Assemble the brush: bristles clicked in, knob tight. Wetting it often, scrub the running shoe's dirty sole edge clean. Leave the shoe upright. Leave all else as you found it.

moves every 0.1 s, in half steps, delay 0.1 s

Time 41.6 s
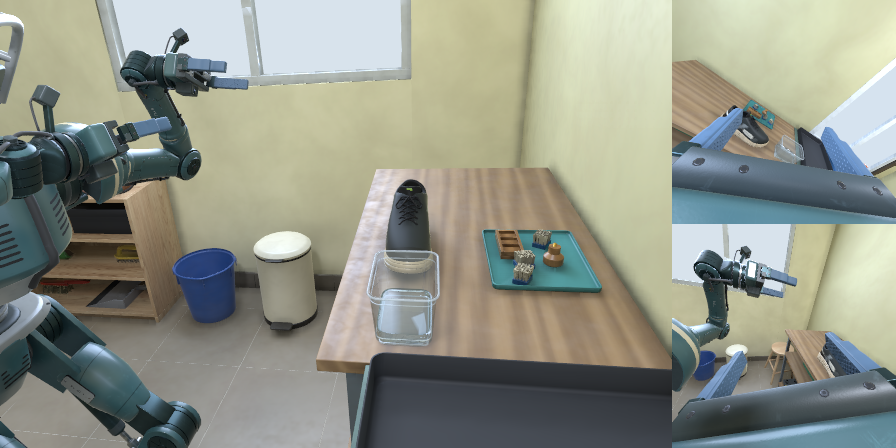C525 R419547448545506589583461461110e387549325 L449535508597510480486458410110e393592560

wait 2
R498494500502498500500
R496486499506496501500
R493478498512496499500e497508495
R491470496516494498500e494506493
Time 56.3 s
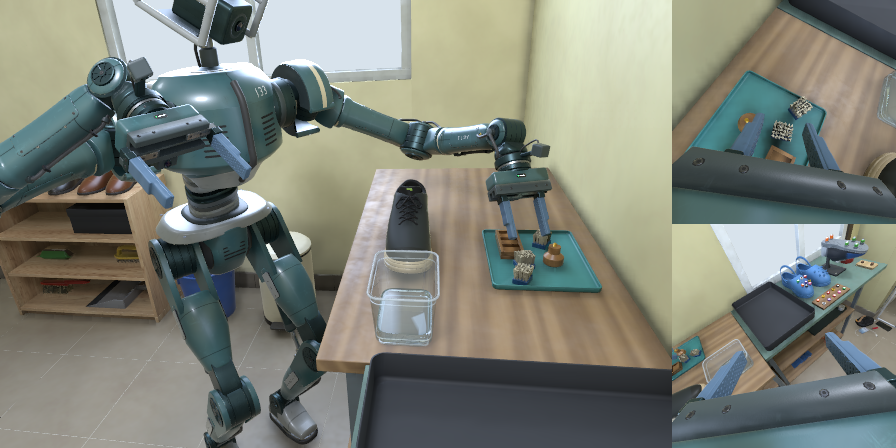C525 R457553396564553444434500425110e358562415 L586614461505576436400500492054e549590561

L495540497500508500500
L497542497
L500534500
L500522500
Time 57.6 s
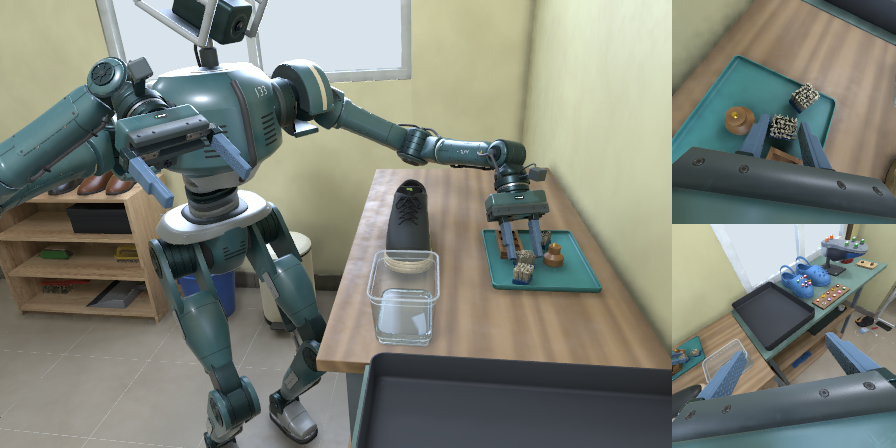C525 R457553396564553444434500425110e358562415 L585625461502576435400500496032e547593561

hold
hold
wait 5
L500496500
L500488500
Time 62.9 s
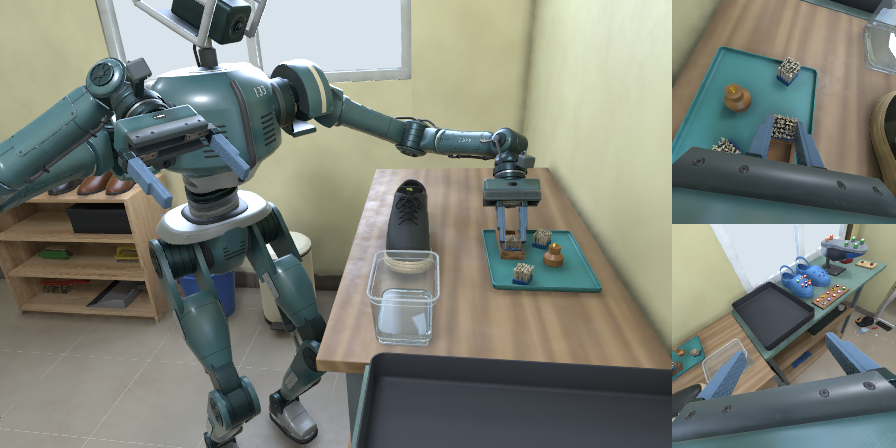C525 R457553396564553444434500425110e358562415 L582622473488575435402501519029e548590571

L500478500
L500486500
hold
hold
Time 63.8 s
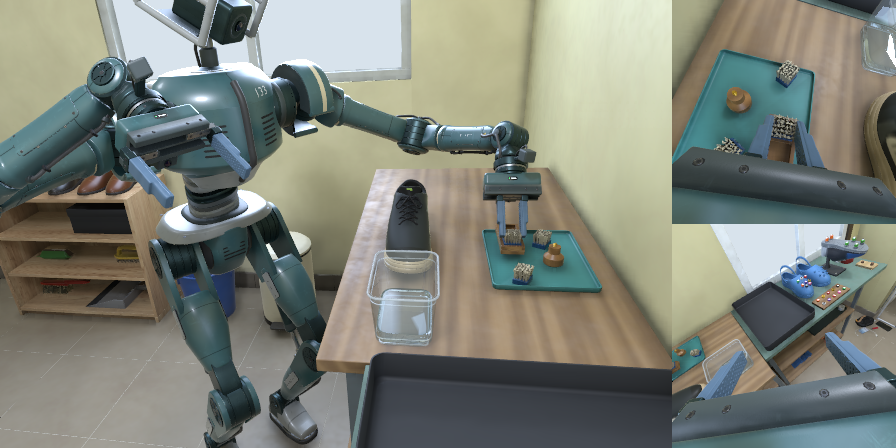C525 R457553396564553444434500424110e358562415 L582619473488577437402500520029e548589570

L500512500
L500508500
L500504500
hold
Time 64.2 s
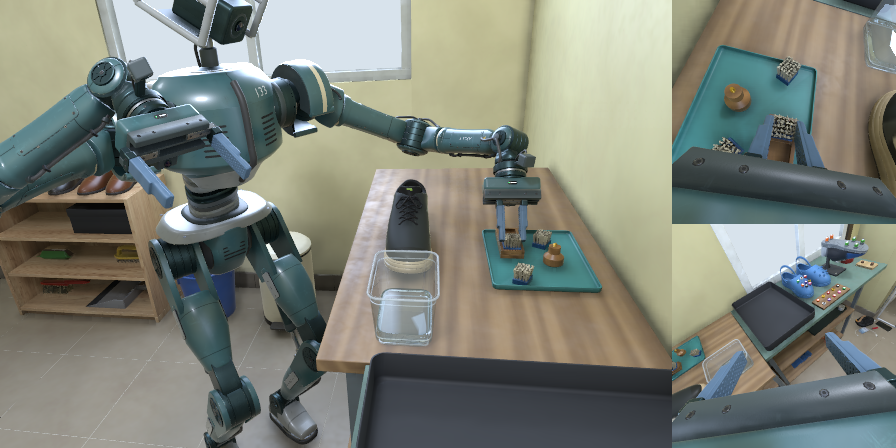C525 R457553396564553444434500425110e358562415 L582622473488577437402500520029e548590570

hold
hold
L500500500500500502519
hold
L500500500500500500500
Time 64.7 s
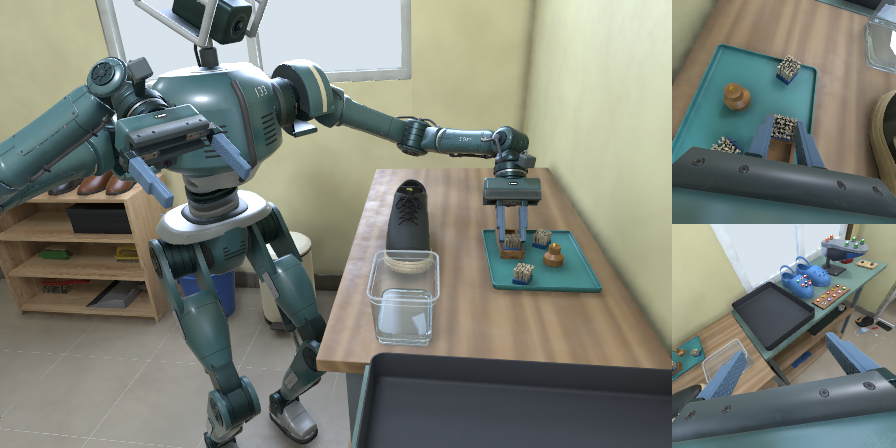C525 R457553396564553444434500425110e358562415 L582622473487577437402500519038e548590570

hold
hold
hold
L500496500e499506496
L500488500
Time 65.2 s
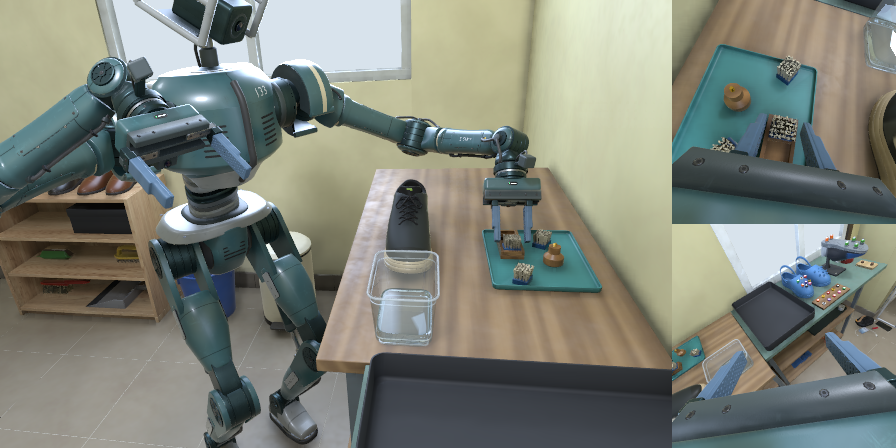C525 R457553396564553444434500425110e358562415 L582622474488577437402500519048e548590570

L500474498500502500500
L499458494
L498458484504508499500
L497470470506516499500
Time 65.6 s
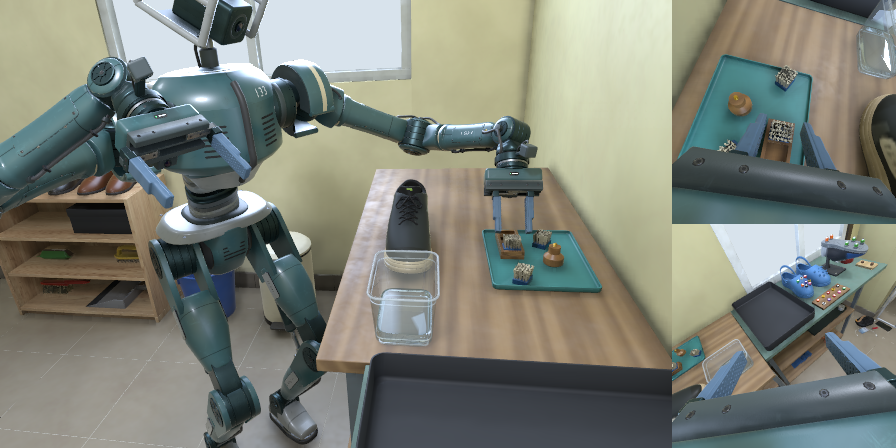C525 R457553396564553444434500425110e359562415 L582615473487577437402500521048e549589569

L495484456507524496500
L493496448509528496500
L492502444511530495500
L494504442511530495500
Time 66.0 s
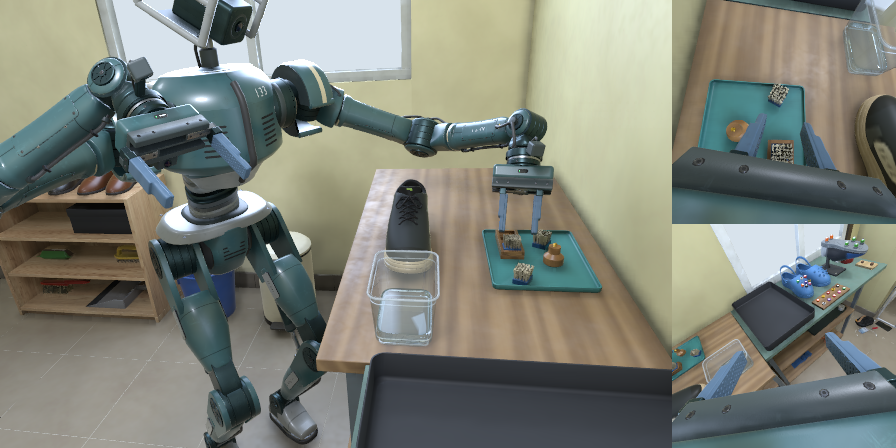C525 R457553396564553444434500425110e359562415 L581613463478581445408501538048e551586555

L494504444509530494500
L495506446509530494500
L495504456509524496500
L497502470505516497500
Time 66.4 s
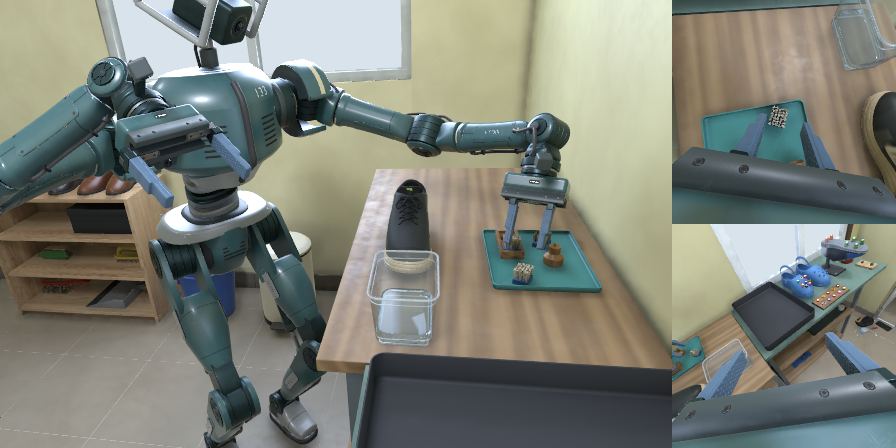C525 R457553396564553444434500425110e359562414 L579614451470585458419500559048e550579535

L500502484503508497500
hold
L500500498500500500500
hold
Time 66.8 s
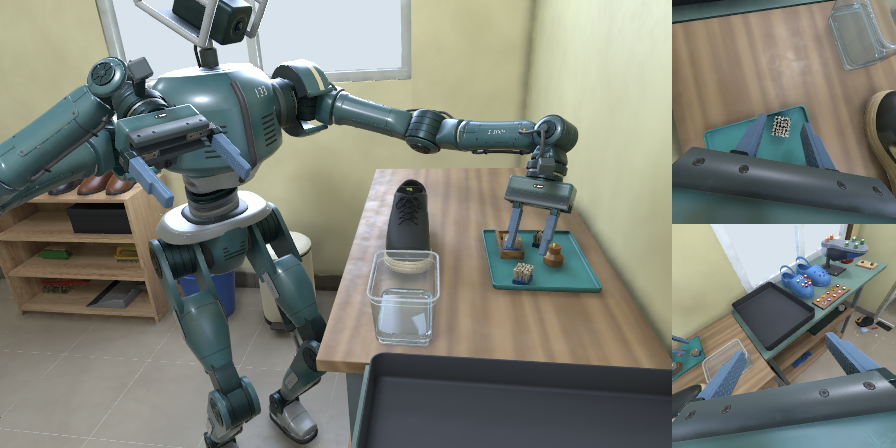C525 R457553396564553444434500424110e359562415 L579614448468587461422500563048e548575526

hold
L500508500
L500518500
L500530500
L500538498
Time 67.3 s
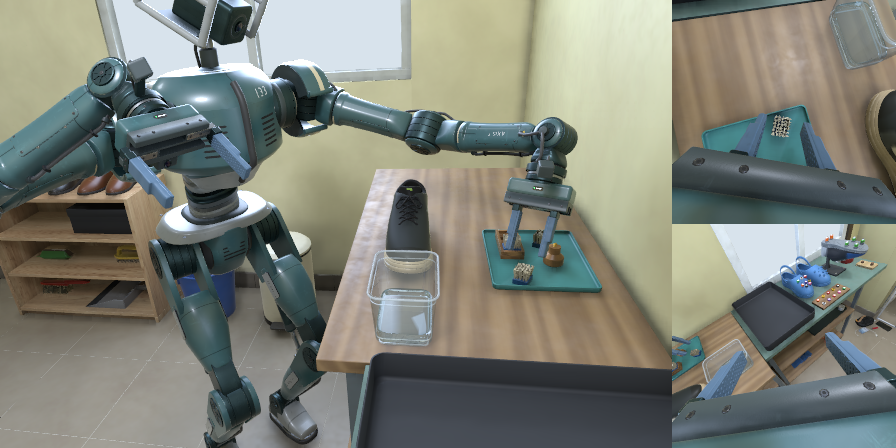C525 R457553396564553444434500425110e359562415 L579616448468587461422500563048e548575526

L498540499
L500534500
L500522500
L500512500
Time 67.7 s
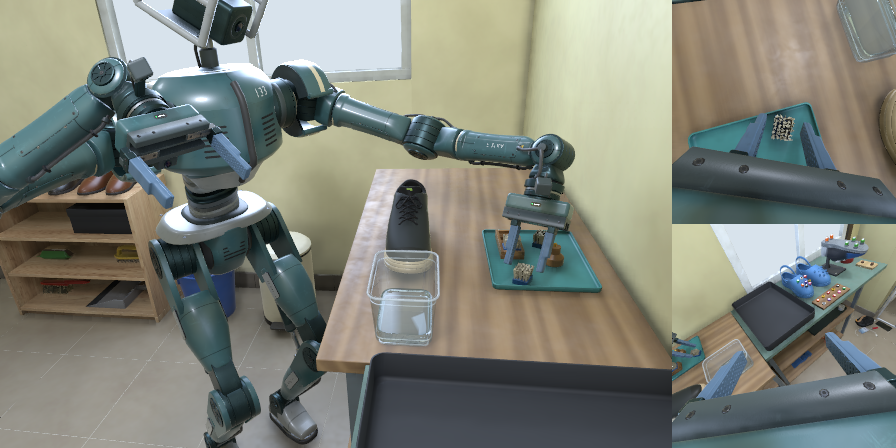C525 R457553396564553444434500425110e359562415 L578624448468587461422500563048e547579526

L500506500
hold
hold
hold
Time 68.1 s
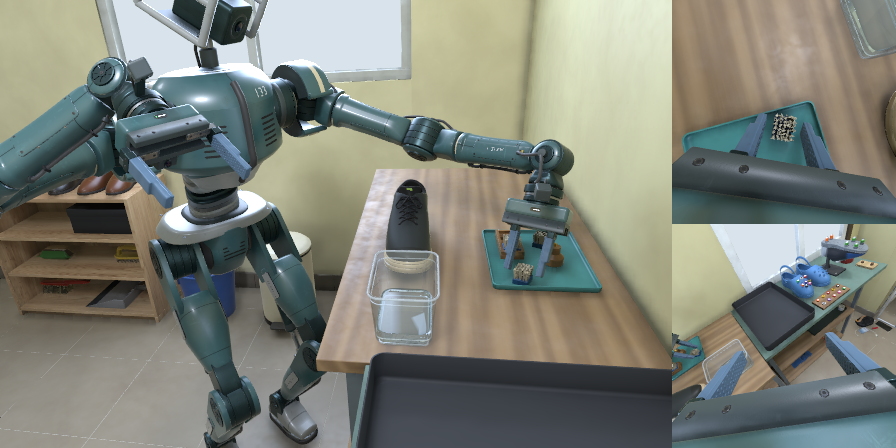C525 R457553396564553444434500425110e359562415 L578625448468587461422500563048e547579526

L500498500500500500460
L500498500500500500460
L500500500500498500460
L500500500500498500467
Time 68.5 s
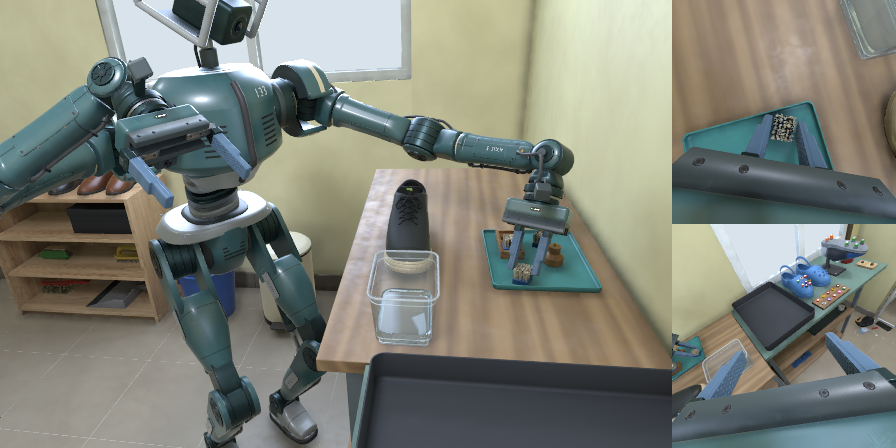C525 R457553396564553444434500425110e359562415 L578625447469587461422500563025e547579526

L502500500500500500500
hold
L500500500
hold
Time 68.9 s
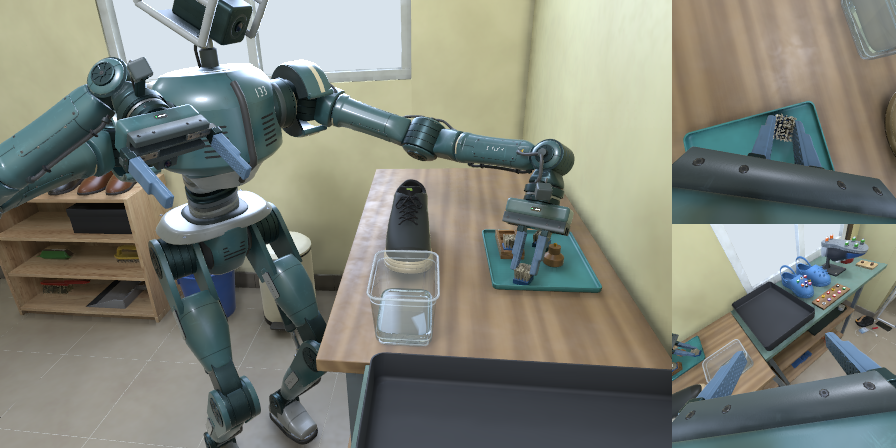C525 R457553396564553444434500425110e359562415 L578625447469587461422500563024e547579526

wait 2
L500494500
L500482500
L500464502500498500500
L499448504500496500500
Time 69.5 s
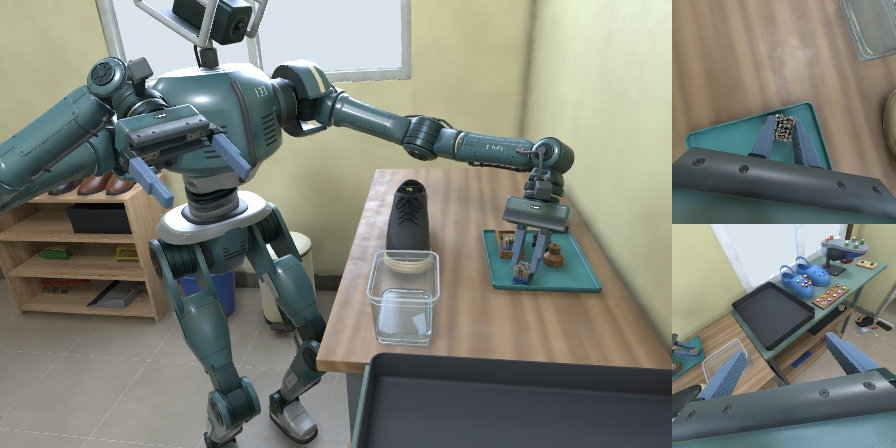C525 R457553396564553444434500425110e359562415 L578623447469587461422500562024e548578527

L498448507500490500500
L499462511500480500500
L498480519500470502500
L499494523500466502500
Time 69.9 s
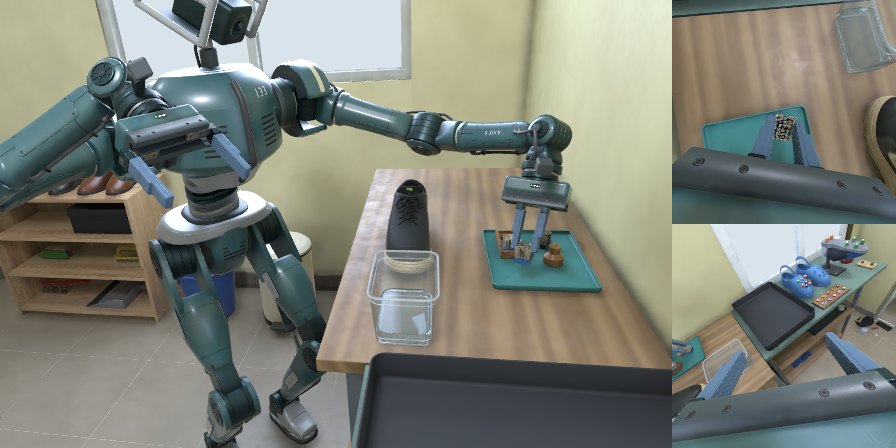C525 R457553396564553444434500424110e359562415 L578613450474587458415500553024e550579535

L498500525500464500500
L498502525500462500500e501528555
L500500527498462500500
L500500525499462502500
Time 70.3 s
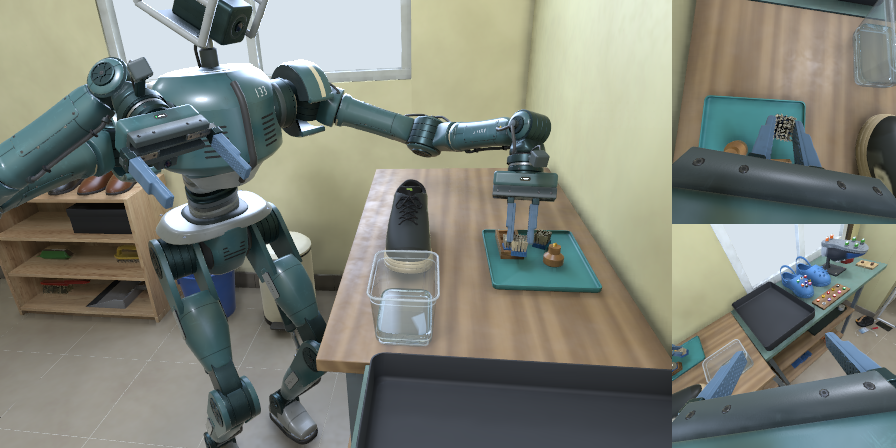C525 R457553396564553444434500424110e359562415 L578613455486587452404500528024e551584547

L500500525500462502500
L500502527502462500500
L501502529500462500500
L498500527500462500500
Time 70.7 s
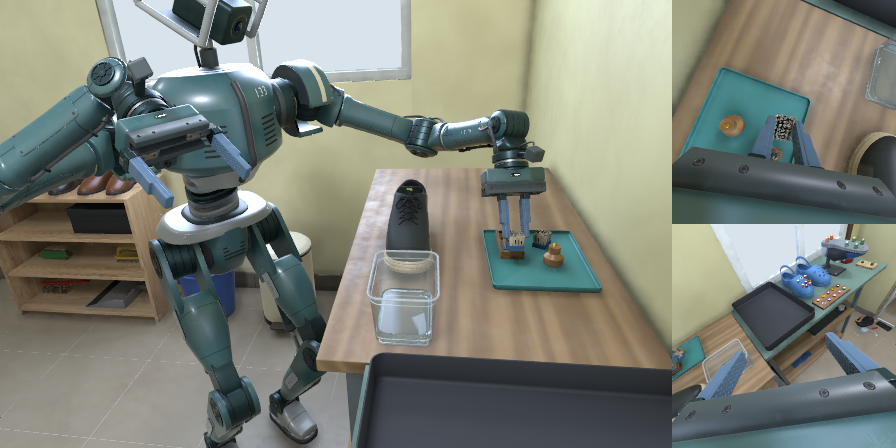C525 R457553396564553444434500424110e359562415 L579613461500587450400500500024e551586556

L498500527500462500500
L498500527500462500500
L501500529500460502500
L501500529500460502500
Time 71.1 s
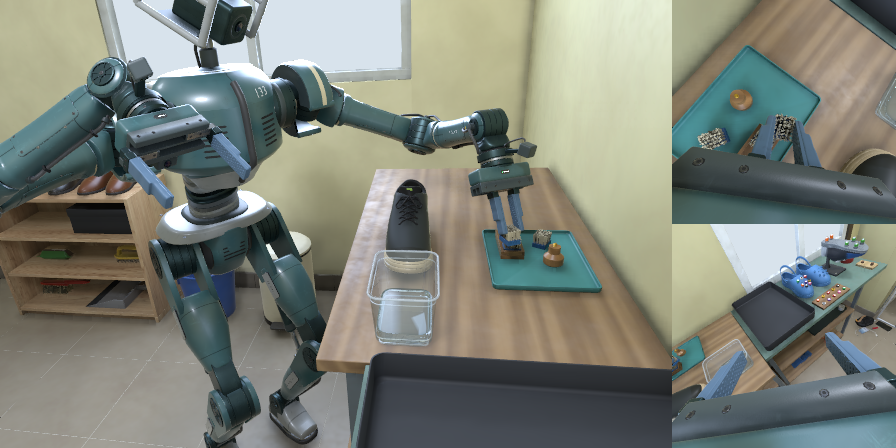C525 R457553396564553444434500424110e359562415 L578612467515586452404500471024e551586563

L499500529500462500500
L499500529500462500500
L499500531502462500500e495508512
L499500531502462500500
